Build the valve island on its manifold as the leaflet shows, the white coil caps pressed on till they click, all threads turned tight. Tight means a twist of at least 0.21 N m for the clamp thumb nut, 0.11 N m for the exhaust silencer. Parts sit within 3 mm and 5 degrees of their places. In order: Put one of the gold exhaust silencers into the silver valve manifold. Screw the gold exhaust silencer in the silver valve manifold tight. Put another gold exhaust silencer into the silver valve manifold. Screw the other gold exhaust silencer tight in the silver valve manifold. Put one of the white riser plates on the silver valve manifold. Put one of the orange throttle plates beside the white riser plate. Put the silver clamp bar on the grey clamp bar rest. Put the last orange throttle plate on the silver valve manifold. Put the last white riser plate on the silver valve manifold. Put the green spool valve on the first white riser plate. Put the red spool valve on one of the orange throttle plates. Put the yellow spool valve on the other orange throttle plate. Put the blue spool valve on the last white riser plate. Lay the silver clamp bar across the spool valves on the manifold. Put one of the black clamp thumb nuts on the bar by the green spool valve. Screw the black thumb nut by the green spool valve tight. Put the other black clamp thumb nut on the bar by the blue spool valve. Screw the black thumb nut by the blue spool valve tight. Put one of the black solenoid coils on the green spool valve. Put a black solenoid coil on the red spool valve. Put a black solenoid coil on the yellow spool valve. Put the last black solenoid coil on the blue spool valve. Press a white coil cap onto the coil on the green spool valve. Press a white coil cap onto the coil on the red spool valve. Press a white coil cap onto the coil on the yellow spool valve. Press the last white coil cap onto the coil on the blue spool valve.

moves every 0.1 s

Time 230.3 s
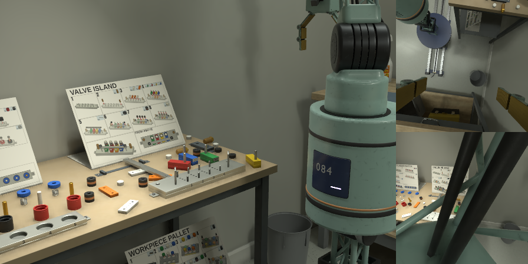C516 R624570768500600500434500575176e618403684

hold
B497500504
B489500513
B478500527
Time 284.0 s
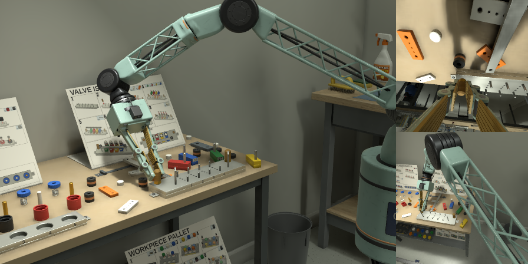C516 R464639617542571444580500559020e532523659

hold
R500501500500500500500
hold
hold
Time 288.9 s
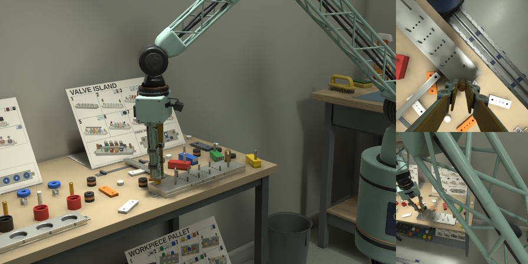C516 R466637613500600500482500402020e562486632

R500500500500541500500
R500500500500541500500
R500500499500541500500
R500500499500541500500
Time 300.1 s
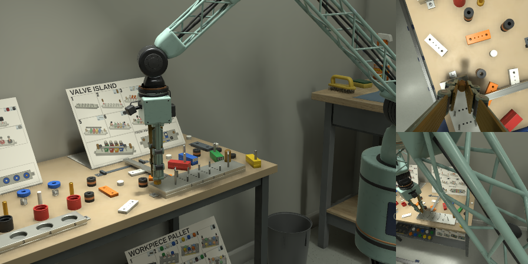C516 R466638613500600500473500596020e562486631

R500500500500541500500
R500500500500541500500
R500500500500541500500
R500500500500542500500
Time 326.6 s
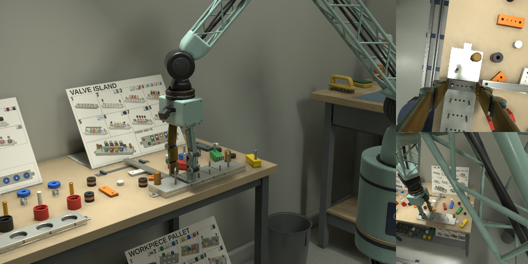C516 R485642622500600500434500575075e571477636

hold
hold
hold
R500497500
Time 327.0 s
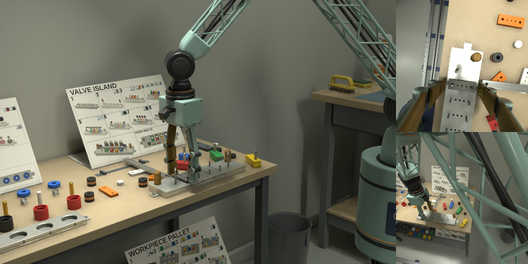C516 R485642622500600500434500575092e571477636

R500490500
R499478500
R496462499
R485457497
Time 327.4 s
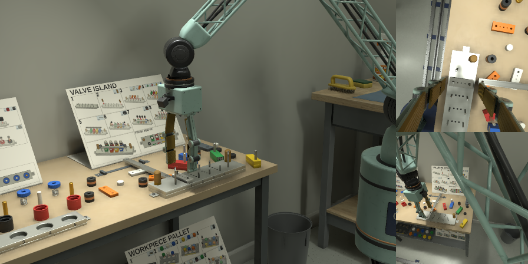C516 R484630622499600500434500575092e575474637

R465469493
R447490489500501499500
R439506487
R438512487500501500500
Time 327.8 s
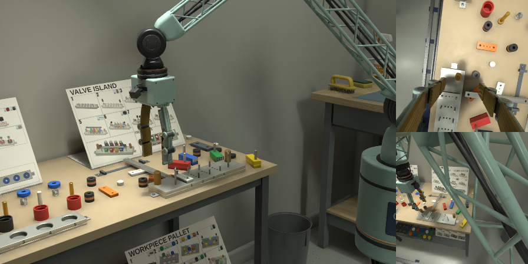C516 R463625618501600500435501576092e566481635

R437515487500502501500
R438515487
R438515487499501503500
R444519488499501503500
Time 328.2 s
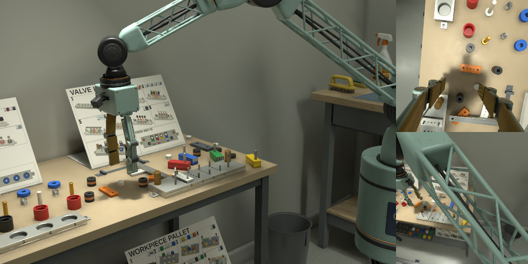C516 R437631612503600500436501577092e547503631

R459528492
R475530494
R488525497
R496514499
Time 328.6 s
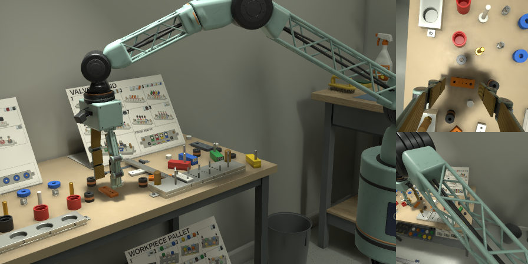C516 R428641610502600500437501577092e537518629

R500506500
hold
hold
hold
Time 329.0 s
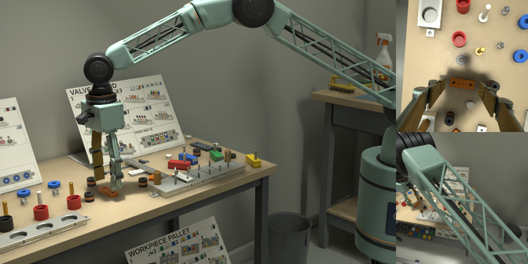C516 R428642610500600500437500577092e537517629

R500506500
R500512501
R500516501
R500514500
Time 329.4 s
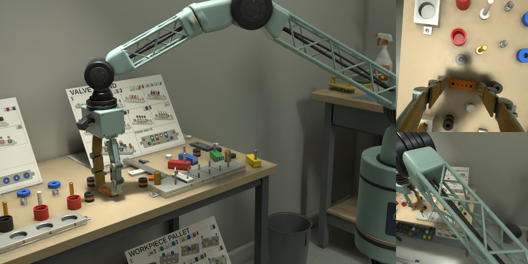C516 R428646611500600500437500577092e536518629

R499508500
R500503500
hold
hold
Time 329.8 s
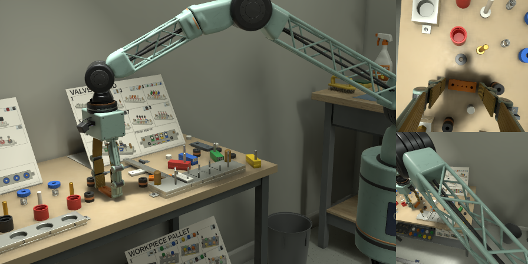C516 R428648611500600500437500577092e536519629

R499500500500500500460
R500500500500500500460
R500500500500500500460
R500500500500500500460
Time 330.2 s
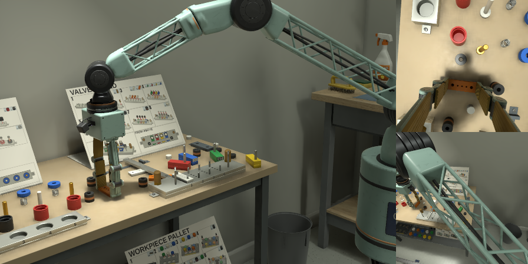C516 R428648611500600500437500577075e536519629

R500500500500500500490
R500500500500500500490
R500499500500500500490
R500493500
R502484501
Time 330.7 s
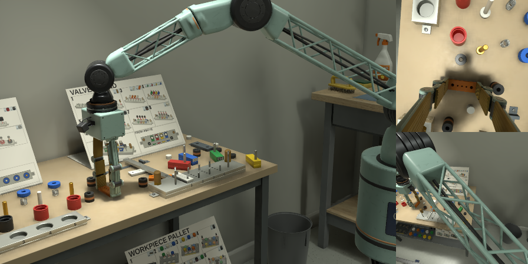C516 R428647611500600500437500577075e536518629

R512470503
R524463507
R539465511
R549475515500499499500
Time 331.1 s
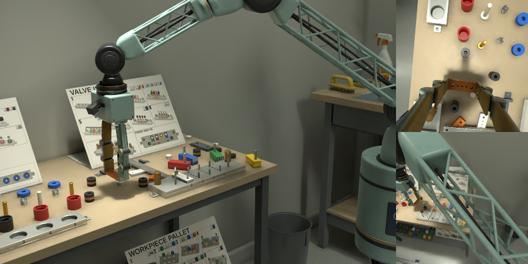C516 R437634613498600500437499577075e546503631

R555481516
R556481516
R556482516
R556482517501499497500
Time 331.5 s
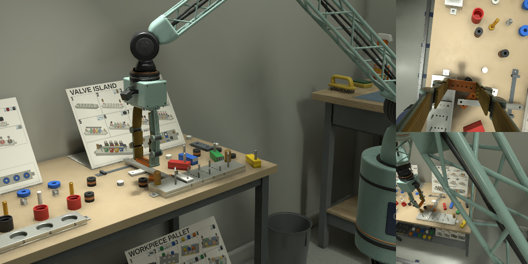C516 R458627619497600499436499577075e564483636

R556482516
R556483516
R553489515501499496500
R549497514
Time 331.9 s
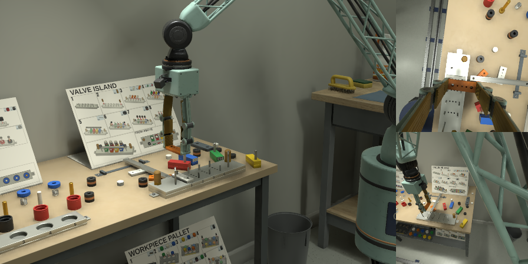C516 R484620627497600499435498576075e583468640

R534514510
R519528506
R506535502
R501531501
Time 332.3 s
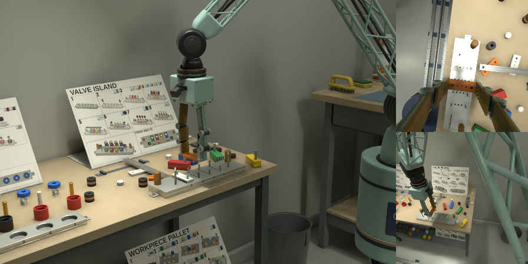C516 R494627630500600500435500576075e583468641

R499521500
R500513500
R501506500
hold
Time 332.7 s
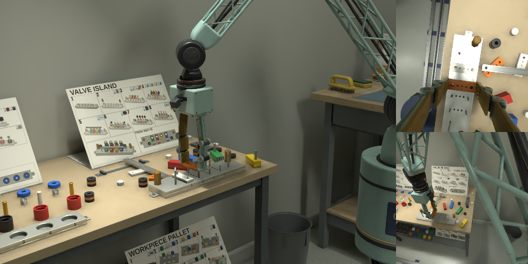C516 R494636630500600500435500576075e579470641

hold
hold
R501499500496500505500
R502499501492500508500
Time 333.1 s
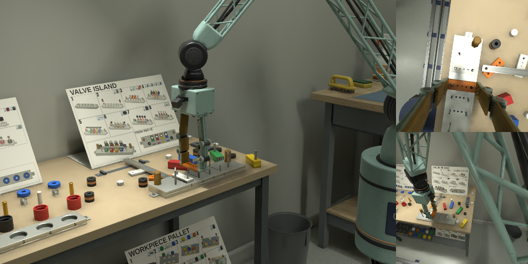C516 R494636630499600499434500576075e580470641

R502497502493500507500
hold
hold
hold
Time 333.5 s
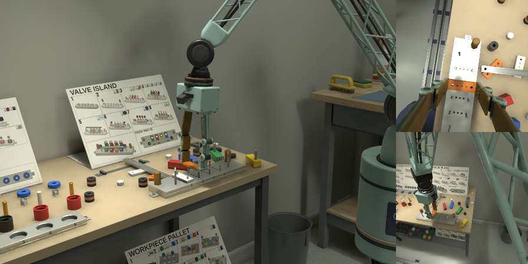C516 R494635630492599492435501576075e584467644

R499501499504500496500
R498501499507500493500
R498501499506500493500
R499500500503500497500
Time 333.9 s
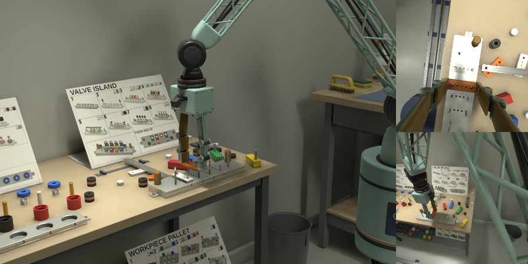C516 R494635630500600499435501576075e580470641

hold
R501500500
hold
hold
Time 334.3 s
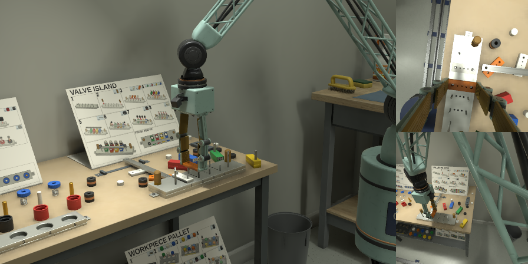C516 R494635630499600499435500576075e580470641

R500501500
hold
R500502500
R500504500500501501500
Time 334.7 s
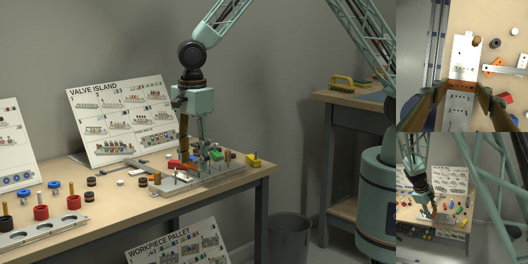C516 R494636630500600499435500576075e579470641

R500505500
R500505500
R500505500
R501506500
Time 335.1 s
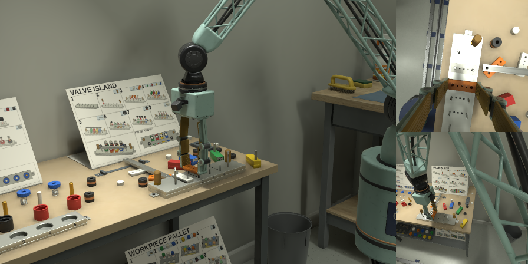C516 R494638630499600499435500576075e579471641

R501506500
R501505500
R500505500
R500505500
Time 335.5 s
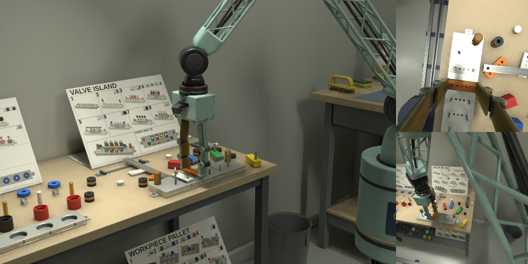C516 R494641630498600499435500576075e578471641

R500505500
hold
R501502500
hold
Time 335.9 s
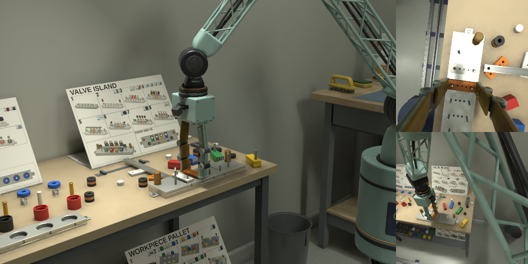C516 R494642630499600499435500576075e577472641

hold
R500500500500500499511
hold
hold
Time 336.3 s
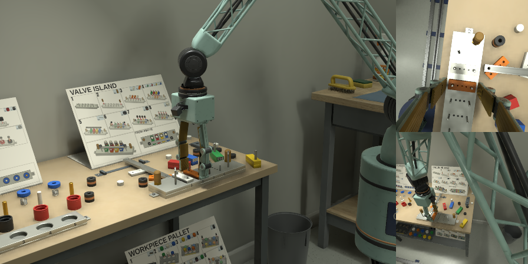C516 R494642630499600499435500576086e576472641

hold
R500499500
R500493501
R497485502500501500500
R490481506500509500500
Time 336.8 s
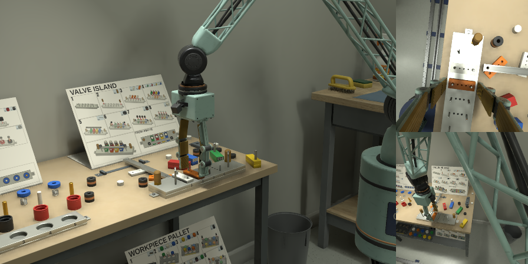C516 R494639630499600499436500576086e578471641

R482482510500518500500
R473489515500528500500
R468497519500535499500
R465503522500538499500
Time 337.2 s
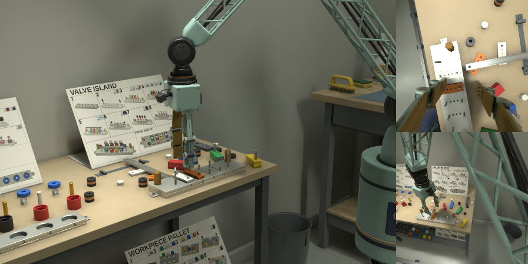C516 R484634636500600499468501595086e575474644

R464504522500539500500
R463503522500539501500
R463503522501539501500
R463503522501539501500
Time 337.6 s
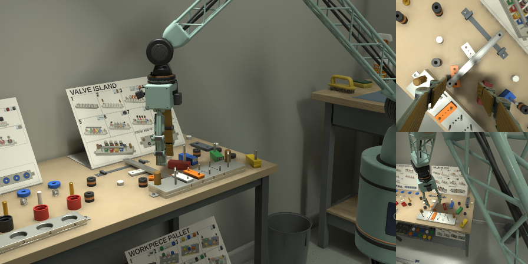C516 R468635645501600499525501597086e564482649

R463503521501538501500
R467504520501535501500
R473505516501530502500
R483508510501518502500
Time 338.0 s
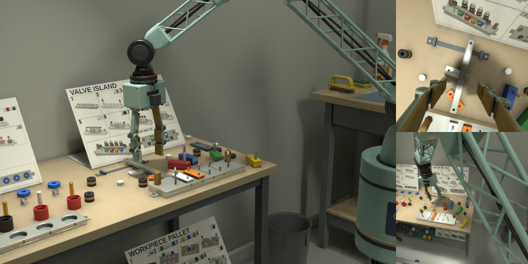C516 R455636653502600500570499571086e555491653

R492510504
R498508501
R500502500500500502500
R501500499500500501500
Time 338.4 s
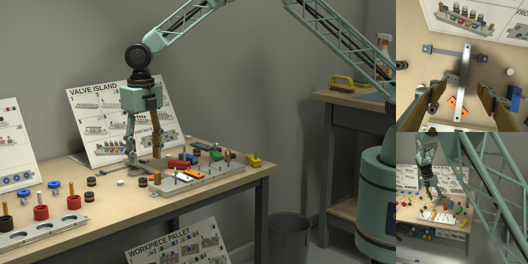C516 R453639655500600500574500567086e553493654

hold
R500500500500500500460
R500500500500500500460
R500500500500500500460
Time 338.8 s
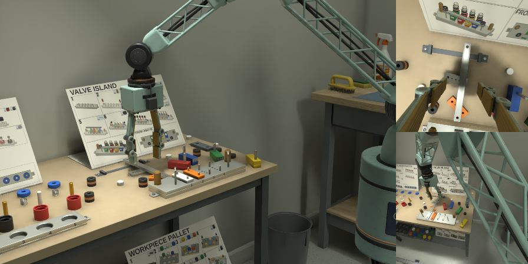C516 R453639655500600500574500567086e553493654

hold
R500500500500500500461
hold
hold
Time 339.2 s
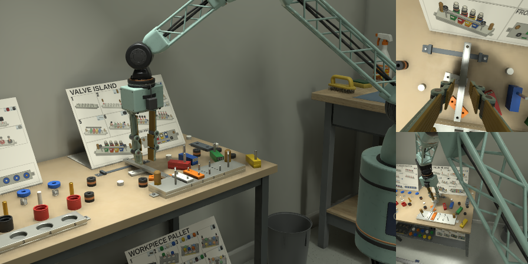C516 R453639654500600500574500567038e553493654

hold
R500501500
R500506501
R501512501
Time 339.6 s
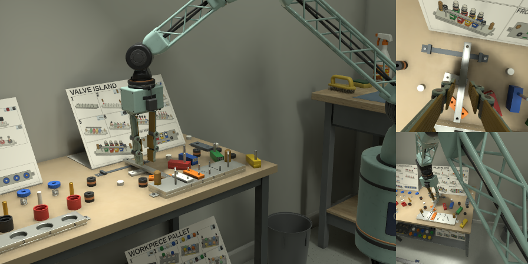C516 R453641655500600500574500567038e553493654

R501516500
R500514500
R500508500
R500502500
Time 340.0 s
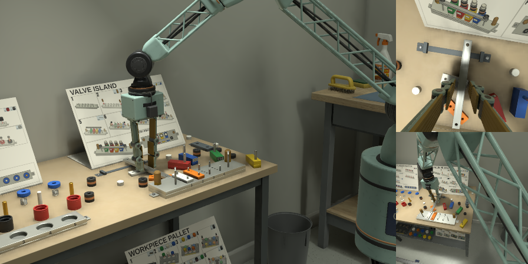C516 R453646655500600500574500567038e551495654

hold
hold
R500500500500500500462
hold
hold
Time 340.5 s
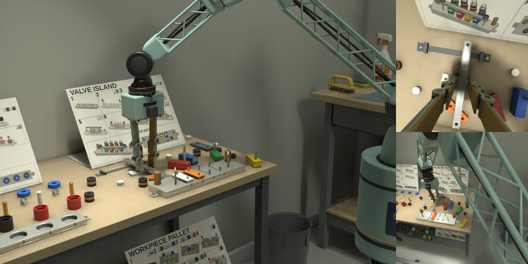C516 R453645655500600500574500567034e551495654

hold
hold
hold
R500499500
R499492500
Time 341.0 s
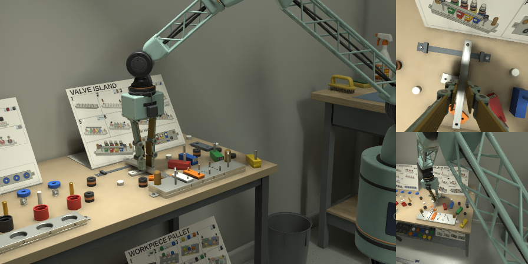C516 R453645655500600500574500567021e551495654

R497484501500501501500
R492480504500510500500
R487484506500521500500
R485492507500531499500
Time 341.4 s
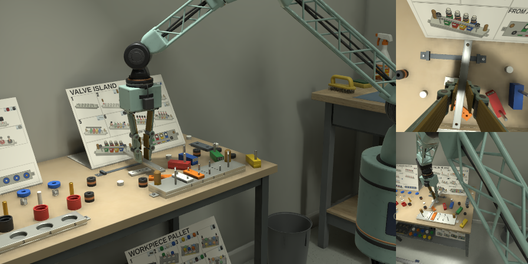C516 R450638656500600500584500555021e552494655

R486498507500537500500
R484501508500539501500
R482502508500540501500
R481503509500540501500
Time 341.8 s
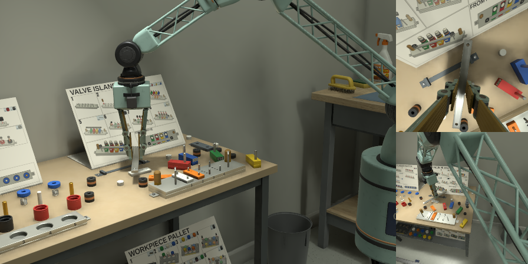C516 R443638659500600500600500501021e548499656

R481504509500540501500
R481503509500539501500
R481504509500538501500
R483506508501535501500
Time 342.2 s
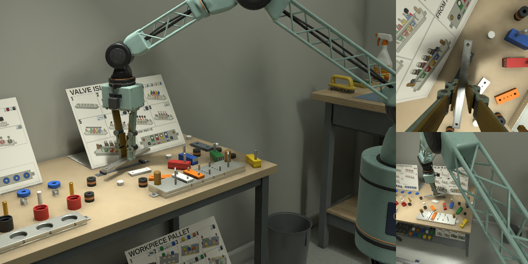C516 R435640663501600500584499446021e542507658

R486511506501529501500
R492512503500517501500
R497511501500506501500
R500506500
